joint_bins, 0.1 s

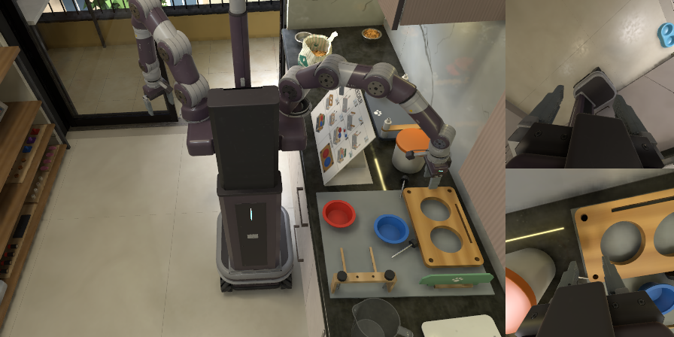R joints 122 54 16 58 4 46 -33, -216 -660 99, -2 -12 -99, -100 3 2, 46. L joints 45 20 15 136 0 10 -5, 244 368 119, 0 0 -100, 64 -77 -1, 94. Torso joints 770. Base. Camera -1089 -25 1260, 64 1 -77, -4 -100 -4

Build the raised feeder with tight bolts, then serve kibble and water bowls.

128 127 128 129 128 127 129 124 127 129 128 127 127 128 130 255 128 111 128 128
